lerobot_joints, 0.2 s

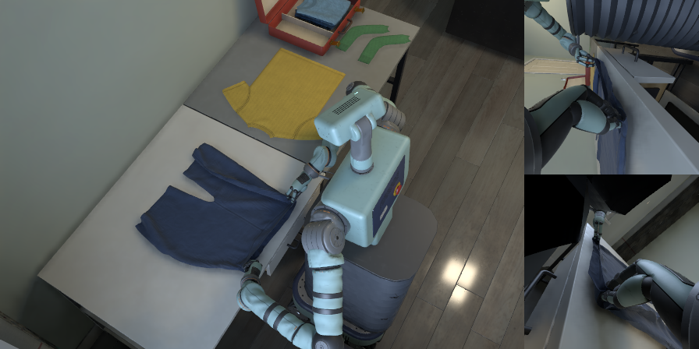R joints 47 50 -85 133 3 -38 65, 279 14 161, 15 39 -91, 32 85 42, 0, tips 14 37 104, 19 45 106, 2 41 103. L joints -35 49 15 126 116 -58 -100, 278 336 159, 61 -8 -79, -1 99 -11, 0, tips 12 -35 104, 18 -39 104, 3 -39 106. Torso joints 228. Base. Camera -220 842 1955, 31 -41 -86, -85 -53 -6
{"right_j1.pos": 46.9, "right_j2.pos": 49.7, "right_j3.pos": -85.5, "right_j4.pos": 132.7, "right_j5.pos": 3.3, "right_j6.pos": -38.4, "right_j7.pos": 64.9, "right_grip.pos": 0, "right_thumb_x.pos": 13.7, "right_thumb_y.pos": 36.6, "right_thumb_z.pos": 104.0, "right_index_x.pos": 18.9, "right_index_y.pos": 45.0, "right_index_z.pos": 106.4, "right_middle_x.pos": 1.9, "right_middle_y.pos": 40.5, "right_middle_z.pos": 103.3, "left_j1.pos": -34.9, "left_j2.pos": 49.1, "left_j3.pos": 15.0, "left_j4.pos": 125.6, "left_j5.pos": 116.3, "left_j6.pos": -57.9, "left_j7.pos": -99.6, "left_grip.pos": 0, "left_thumb_x.pos": 11.7, "left_thumb_y.pos": -35.0, "left_thumb_z.pos": 104.3, "left_index_x.pos": 17.9, "left_index_y.pos": -39.0, "left_index_z.pos": 104.4, "left_middle_x.pos": 3.2, "left_middle_y.pos": -39.2, "left_middle_z.pos": 105.8, "t1.pos": 228.1, "forward.pos": 0.0, "left.pos": 0.0, "turn_left.pos": 0.0}

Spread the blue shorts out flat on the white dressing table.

{"right_j1.pos": 49.0, "right_j2.pos": 50.0, "right_j3.pos": -87.4, "right_j4.pos": 132.1, "right_j5.pos": 4.6, "right_j6.pos": -36.3, "right_j7.pos": 63.3, "right_grip.pos": 0, "right_thumb_x.pos": 17.6, "right_thumb_y.pos": 67.1, "right_thumb_z.pos": 85.7, "right_index_x.pos": 15.1, "right_index_y.pos": 19.3, "right_index_z.pos": 92.6, "right_middle_x.pos": 3.7, "right_middle_y.pos": 33.7, "right_middle_z.pos": 99.7, "left_j1.pos": -35.6, "left_j2.pos": 48.7, "left_j3.pos": 14.3, "left_j4.pos": 126.2, "left_j5.pos": 113.0, "left_j6.pos": -57.2, "left_j7.pos": -99.4, "left_grip.pos": 0, "left_thumb_x.pos": 17.1, "left_thumb_y.pos": -66.6, "left_thumb_z.pos": 85.3, "left_index_x.pos": 14.5, "left_index_y.pos": -18.7, "left_index_z.pos": 92.4, "left_middle_x.pos": 4.9, "left_middle_y.pos": -26.9, "left_middle_z.pos": 98.0, "t1.pos": 228.0, "forward.pos": 0.0, "left.pos": 0.0, "turn_left.pos": 0.0}
